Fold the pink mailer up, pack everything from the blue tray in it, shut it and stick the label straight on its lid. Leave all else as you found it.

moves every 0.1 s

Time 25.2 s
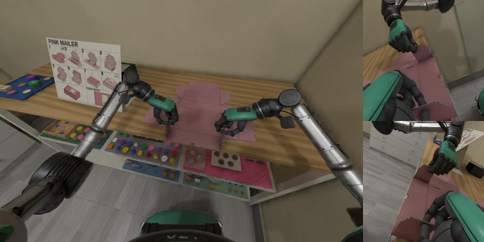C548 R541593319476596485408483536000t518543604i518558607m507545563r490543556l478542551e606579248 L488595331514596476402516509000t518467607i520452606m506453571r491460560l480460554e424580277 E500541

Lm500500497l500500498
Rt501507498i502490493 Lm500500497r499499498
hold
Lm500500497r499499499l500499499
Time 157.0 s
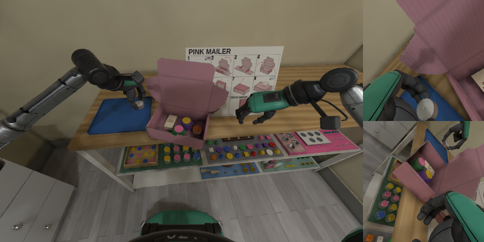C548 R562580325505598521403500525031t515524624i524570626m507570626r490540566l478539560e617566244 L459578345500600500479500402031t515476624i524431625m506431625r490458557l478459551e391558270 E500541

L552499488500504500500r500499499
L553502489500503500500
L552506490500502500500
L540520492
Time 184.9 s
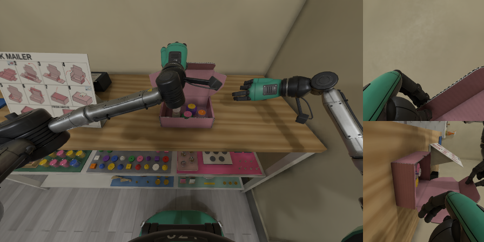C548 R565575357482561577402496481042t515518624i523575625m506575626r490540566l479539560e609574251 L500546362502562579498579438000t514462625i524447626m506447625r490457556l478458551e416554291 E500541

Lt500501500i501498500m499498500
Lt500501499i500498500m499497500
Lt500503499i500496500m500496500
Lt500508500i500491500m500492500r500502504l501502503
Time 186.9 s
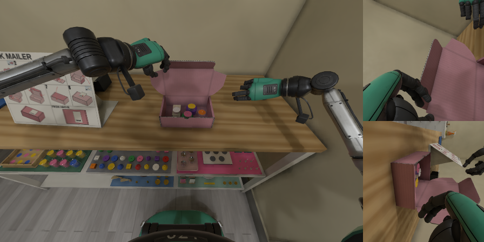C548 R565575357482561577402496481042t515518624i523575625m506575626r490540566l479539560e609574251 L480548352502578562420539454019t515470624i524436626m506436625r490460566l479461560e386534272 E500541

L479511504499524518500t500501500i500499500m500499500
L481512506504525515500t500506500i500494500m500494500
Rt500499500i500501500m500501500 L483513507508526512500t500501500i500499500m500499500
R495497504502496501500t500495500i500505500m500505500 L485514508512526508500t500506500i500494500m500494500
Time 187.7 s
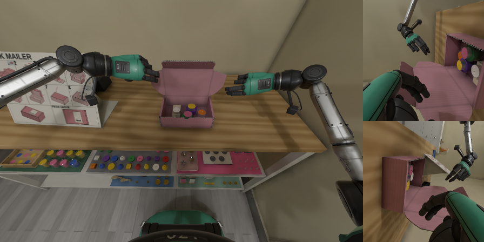C548 R557570363465552578408494462052t515514624i523580625m506581626r490540566l479539560e604575260 L468559360534557575406516531038t515479624i524427626m506426625r490460566l479461560e382541265 E500541

R482489516508487503500t500495500m500505500 L492513514518525501500t500504500i500496500m500496500e513524512
R482489516508486504500t500495500i500504500 L495514521516522500500t500504500i500496500m500496500e520521520
R482490516507486504500t500492500i500508500m500508500 L500515530513517500500t500509500i500492500m500492500
R486492512505491502500t500489500i500511500m500510500 L503511526508510501500t500513500i500487500m500487500
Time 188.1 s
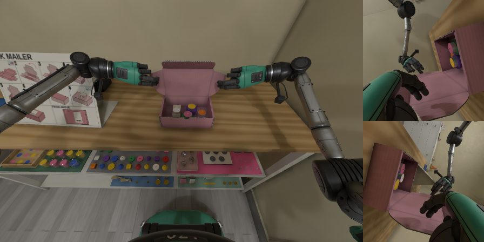C548 R549566370447542574417495444067t514506624i523588626m506588626r490540566l479539560e596572272 L468565370556541572420506559052t515486624i524420626m506420626r490460566l479461560e391550273 E500541

R494497505502496501500 L503505512503504501500t500517500i500484500m500484500
Ri500504500
hold
hold
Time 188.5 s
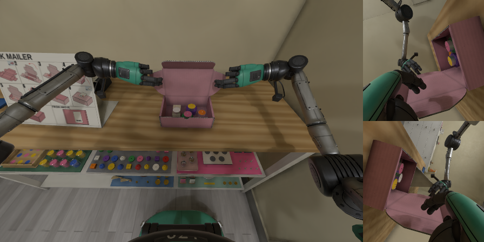C548 R548565371446540574418495442081t515499624i524594626m506594626r490540566l479539560e594572274 L468565372557540571421505561080t515501624i524406626m506406626r490460566l479461560e394551277 E500541

hold
hold
R500500500 L500501501
hold
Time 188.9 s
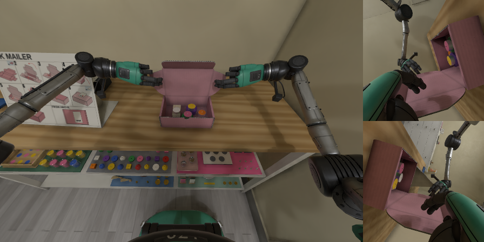C548 R548565370446541574418495443081t515499624i523594626m506594626r490540566l479539560e594572274 L468566372557541571421505561081t515501624i524406626m506406626r490460566l479461560e394551277 E500541

hold
hold
R492499505503501500500 L505500505503501500500
R484499510505501499500t500503500i500498500m500498500 L511500510505501500500t500497500i500501500m500502500
R480499508t501506501i500499500 L516500508t500496501i499500500
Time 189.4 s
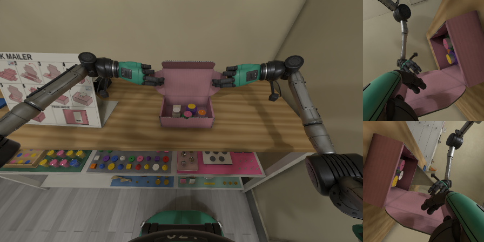C548 R545565373447538576418497443080t515499624i523594626m506594626r490540566l479539560e592572275 L470566374558538572421503562080t515501624i524406626m506406626r490460566l479461560e396552279 E500541

R482499503501501500500t501513501i500495501m500495500r500500498l500500498 L517500502501499500500t501488501i499504501m500506500r500500498l500500498
R489498499499506501500t500504500i500496500r499500500l501500500 L512499498498495500500t500496500i500503500m500504500r499500500l500500499
R495498497496511501500t500504500i500498500m500498500l501500500 L505498497496490500500i500505499m500505499
R498498497495512500500t500511499i500493500m500493499r500501498l500500499 L502498497495488500500t500500499i500506499m500504500r500500501l500500501
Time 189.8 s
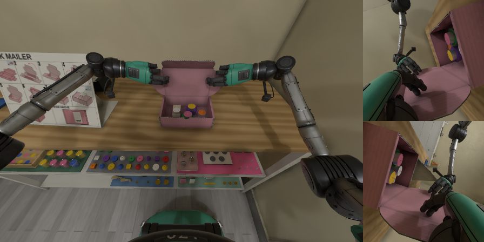C548 R539565373453540579413496451068t515507625i523590626m506590626r490540566l479539559e591574273 L475566375552540575417504555068t515494625i523410626m506411625r490460565l479461559e396552278 E500541

R498499498495513500500t500503500i500499500m500495500r500500501l500500501 L501498497495487500500t500498500i500503500m500505500e488491492
R498500497496514500500t500502500i500497500m500495500l500500501 L502499497496486500500t500496500i500505500m500505500
R497500496498515499500i500498499m500495500 L503499495498485501500t500496500i500505500m500505500
R496500494498515499500t500498500m500495500 L504500493498485501500t500501500i500504500m500504500
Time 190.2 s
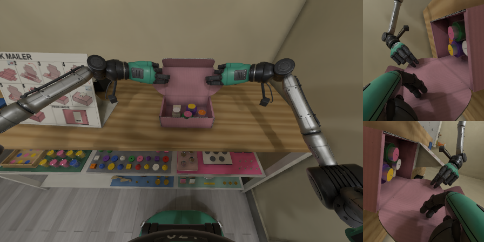C548 R539565372470545584405494470060t515511625i523586626m507585625r490540566l479539560e594577268 L475566374535545582407506536061t515492625i523416625m506417625r490460566l479461560e391548275 E500541

R496500493498514499500i500496500m500495500 L505499493498486501500i500505500m500504500
R496499494499514499500t500499500i500495500m500495500 L505500493498486501500t500493500i500503500
R495499495499515500500i500495500m500495500 L505500494498485500500t501480498i500507499m500507498r500500497l500499498
R494499495499515501500t501500500i500495500 L506500494499486499500t502469496i499511498m500511497l501500497
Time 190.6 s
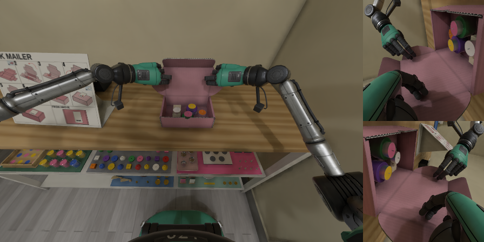C548 R538565370490547588401495491058t514507625i523580625m507580625r490540566l479539560e597578264 L476566371516548587401505515054t514490624i523422625m506421625r490460565l479461559e388540273 E500541

R494499495499515501500t501510500r500500499l500500499 L507499494499486499500t502472495i499510498m500511497r500500497l501499497
R493499496499514500500t501523498i500493499m499494498r500500497l500500497 L507499495499485500500t502474494i499513498m500512498r500500497l501499497e506518503
R491500496499517500500t502534495i499489498m499489496l501500497 L508499496499482499500t499510502i501494502m500494503r500500502l500500502e512528506
R489500495500522501500t502526496i499491499m499492498r500500497l501501497 L509499496500478498500t499517504i501493502m500493503r500499503l500501503
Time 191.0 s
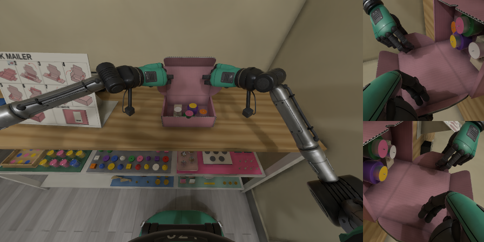C548 R536565368510549587401494514036t515521623i523572624m506572623r490540564l479539558e593582263 L479566369497549587400506493019t516468621i522434624m506433623r490460562l479460556e390545275 E500541

R487498495500524502500t501518497i499490499m500491499r500500497l501501497 L510498496500475498500t499520504
R486498496500524502500t499490502i501505501m501505503r500500503l500500503 L511498497500474497500i501499500m500499500r500500502
R487497497500522502500t498487503r500501503l500500502 L512498497500477497500t500502500m500501500l500500501
R488497498501519502500i501505501m500504502 L511498497501481498500t500497500i500502500
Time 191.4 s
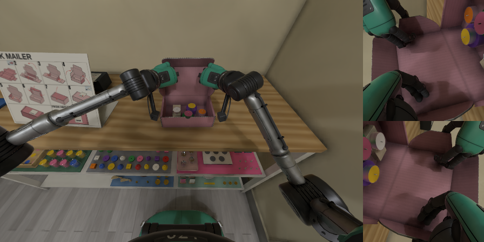C548 R532565367537549579412491547033t515523624i523571625m506571625r490540565l479539558e579588265 L482565367469549581409510460048t514489625i524426625m506426625r490460566l479461559e401555281 E500541

R492498497501507502500r500500501l500500501 L506498496501493499500t501494499i500501500m500500501
R497498494500492501500i500500501m500499500 L501498495500506499500t501485498i499504499m500503499r500500498l500500499
R502498493500485501500t500503499i500496500m500496500 L497498495499514499500t502478496i499507498m500507498r500500497l501500497
R503499494500484501500t501506499i501500500m500499500 L497498495499516499500t502476495i499510498m500509497
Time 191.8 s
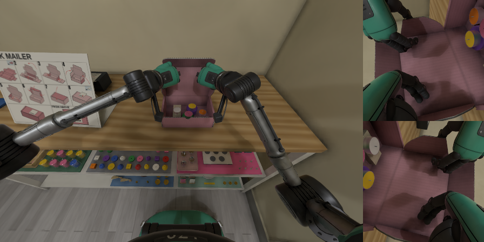C548 R530564365532550581411488543038t514518625i523571625m506571625r490540566l478539559e580588264 L484565365473550583408512463033t516478624i523430624m506430624r490460564l479461559e400556280 E500541

R504499496499483501500t501515498i500496499m500496499r500500499l501500499e523493493 L496498495500517499500t501480495m500507498r500500497l501499497
R504498496499483501500t502521496i499495499m500494498r500500497l501500497e523491494 L496498496500517499500t501486496i500505499m500504499r500500497l501500497
R504499497500484502500t502524494i499492498m500492497 L496498496499517499500t500493498i500501500
R505499497500484502500t502521493i499492498m500493497r500500497 L496498496499517499500t500495498i500501500r500500497l500500498
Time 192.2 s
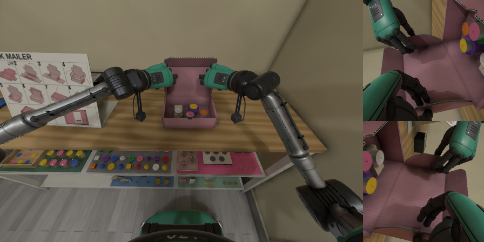C548 R531563363511550586403486520016t516533622i523565624m506564623r490540563l479539557e591585261 L483564364495550586402513487010t517463621i523438623m506437622r491460561l480461555e391550274 E500541

R505498497499483501500t501513496i499496499r500500497l501500498 L496498497500517499500t500497499r499500497l500500498
R504497498500483501500i500498499l500500498 L496499498500516499500t500496499l500500498
R504499499500484502500t500503499r500500497l500500498 L496498499499515498500t500497499r500499497l500499498
R504499499499486502500t500505498i500498500m500499500r500500497l500500498 L495498500499513498500t500494497i500501499m500501499r500499498
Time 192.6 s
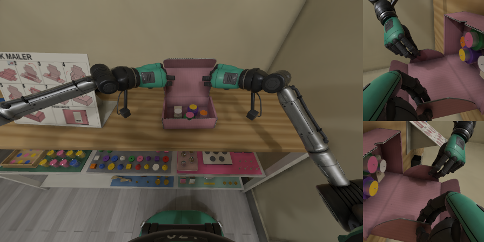C548 R532563362488550586401485496002t517543619i523560622m506560621r490540560l479540554e598579261 L482564363517550585402515511009t517462621i523438623m506437622r490460558l479460553e386540271 E500541

R503498499499489501500t500509496i499496499m499496499l500501498 L496498500500511499500t500495499i500502500m500502500r500499498l500499498
R501499499500494501500t501512496i499492499m499492499r500501498l500501498 L499499499500507499500t500488496i499509498m500509498r500499499l500499499
Rr500501498 L501499499t500487496i499509499m500509499
Rt501512495i500492498m500492498l500501499 Lt501487495i499508498m499509498r499498500l500499500
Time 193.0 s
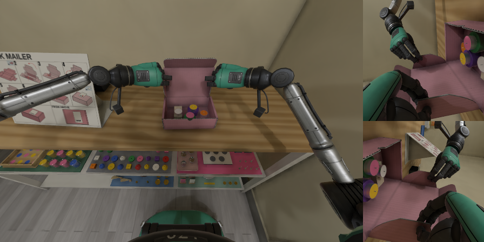C548 R533562362479550584402483485000t517544620i522558623m505557622r490541558l478540552e599578261 L481563363526550582404517521000t517457620i522444622m506443621r490459556l478459551e386540270 E500541

Rt501515494i499491497m500491497r500501499l500501499 Lt500487495i499507498m499507498
Lt501486495i499508498m499508498
Rr499501499 Lt501485494r500499499
R500500500t501517493i499490497m500490496r499501499 Lt501484493i499509497m500509497
Rt501517492 Lt501482492i499510496m500509496
Rr500502499 Li499510497m500509496
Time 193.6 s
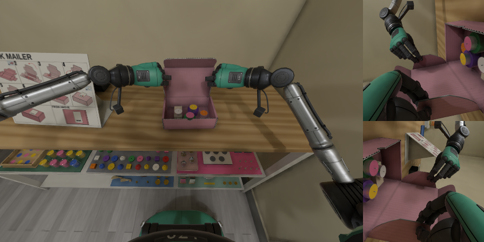C548 R533562362479550584402483486000t517544621i523557624m507556624r490542556l478541551e599578261 L481563363526550582404516521000t517458621i522445623m506445623r490457556l478458551e386540271 E500541

Lm500509496
hold
Lt501480492i498511496m499510496e501510499
Le503521498
Le505524498
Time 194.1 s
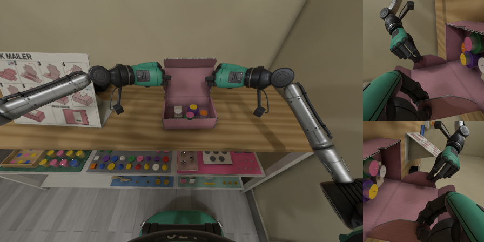C548 R533562362479550584402483486000t517544621i523557624m507556624r490543556l478541551e599578261 L481563363527550582404517521000t517458622i522446625m506445624r490457556l478458551e386545270 E500541

Le506524498
Lt502480490m500511494e507525498
Le509526498
Le511527498
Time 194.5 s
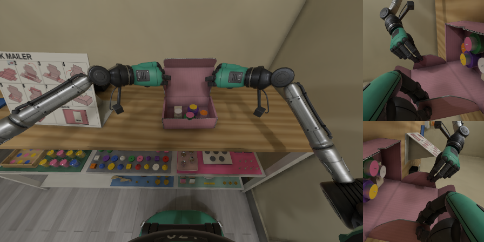C548 R533562362479550584402483486000t517544621i523557624m507556624r490543556l478541551e599578261 L481563363527550582404517521000t517458622i522446625m507445624r490457556l478458551e390555269 E500541

L500500501e514528498
Rt502517492m499489495 Le516529498
L499500500e517527498
Le511517499
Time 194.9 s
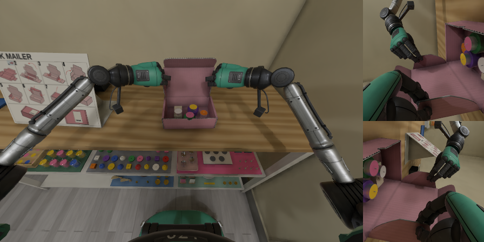C548 R533562362479550584402483486000t517544621i523557624m507556624r490543556l478541551e599578261 L481563363527550582404517521000t517458622i522446625m507445624r490457556l478458551e396567268 E500541

hold
hold
R498502498500499500500 L503502497500494500500
R496504494501497500500 L506503494501490500500
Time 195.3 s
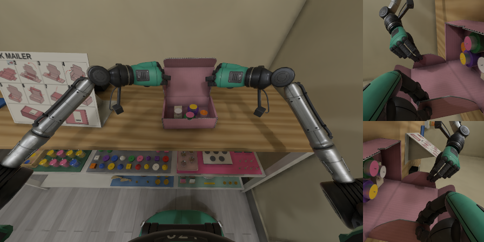C548 R533562362479550584402484485000t517544621i523557624m507556624r490543556l478541551e599578261 L481563362524550583403516518000t517458622i522446625m507445624r490457556l478458551e397568268 E500541

R497506490503497501500 L505505489503494499500
R497509487505498502500 L503507487505499498500
R498513484507498503500 L502511484508502498500
R499517481509497503500 L501514481509502498500
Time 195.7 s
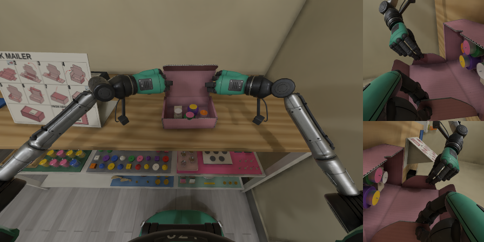C548 R532565356475543587403483481000t517544621i523557624m507555624r490543556l478541551e600581254 L482565357521543588403517515000t517458622i522446625m507445624r490457556l478458551e394571261 E500541

R499520481510497503500 L500517480510503497500
R499522483509497503500 L501519483510503497500
R500522485508497503500 L501519486509503498500
R500521488508497502500 L500518488508503498500
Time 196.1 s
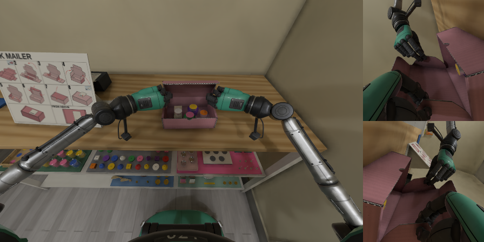C548 R532573349470529591405482474000t516544621i523558625m507555624r490543556l478541551e599587240 L483572349526529592404518522000t516458622i522446625m507445624r490457556l478458551e389571252 E500541

R499518492506498502500 L500515491506503499500e494496490
R498515494504498501500 L500512495504502499500t502484493i499508497m498508496e499501493
R498509497 L500507498502501499500t501494498i500503499m499503499e500501497
R499505499500499500500t504518491m498490494 Lt500501500i500499500m501500500
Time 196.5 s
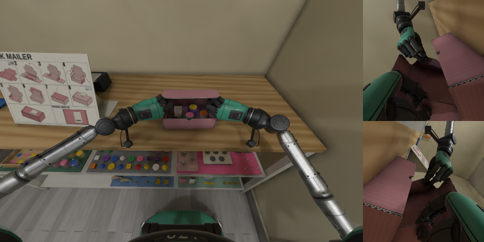C548 R532578347467521592406483471000t516544621i523558625m507555624r490543556l478541551e596591235 L483577346529521593405518526000t516458622i522445625m506445624r490457556l478458551e387571248 E500541

Li500499500m501499500
Lt500502500i500498500m501498500
Lt500502500i500498500m500497500
Lt500503500i500496500m500496500
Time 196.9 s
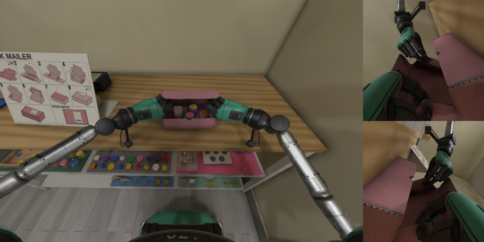C548 R532578347467521592406482471000t516545621i523558625m506556623r490543556l478541551e596591234 L483577346529522593405518526004t516462623i522443625m508443624r490457556l478458551e387570248 E500541

Lt501503500
Lm500499500
Lt501501499
Rt505517492i498489496 L500501500t500499499
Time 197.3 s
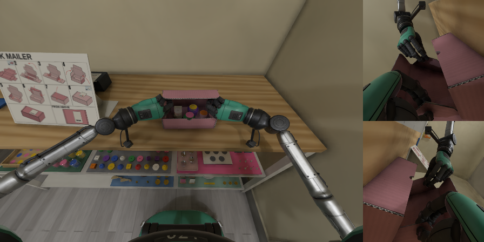C548 R532578347467521592406482471000t516545621i523558625m506556623r490543556l478541551e596591234 L483577346529522593405518526010t516466623i522440625m508440624r490457556l478458551e387570248 E500541

L500504493
L499507486
L496508482t501497500
L492506483499500500500t501502500i500496500m500496500r500501502l500501501
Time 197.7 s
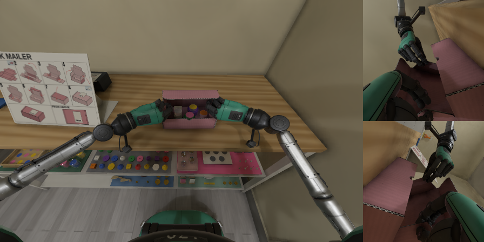C548 R532578346467521592406482471000t516545621i522558625m506556623r490543556l478541551e596591234 L482580341529522593405518526010t516465622i522440625m508440624r490457556l478458551e385569244 E500541

L486500490494498501500t500505501i500495500m499495501r500504503l501503503
L480495497489497502500t499507502i501495500m499495501r500501505l501502505e479462501
L477491500487496501500m499497501r500501504
L478490500485494501500t499506501i501496500m500496500r500498505l500500502
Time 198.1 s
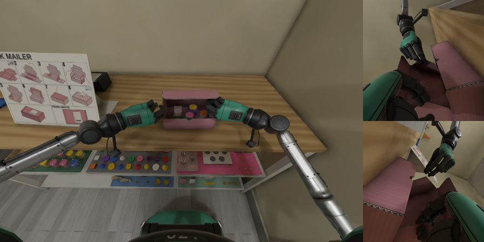C548 R532578347467521592406482470000t516545621i522558625m506556623r490543556l478541551e596591234 L474579338525534591404519519021t516471624i523435625m507435625r490459561l479461555e378558242 E500541

L479487503481489500500m500496500r500501505l500500502e499501493
L480482507479484499500e504511499
L479480509477481498500t500504500i500496500m500496500e508513509
L480478510477480498500r500500501l500500502
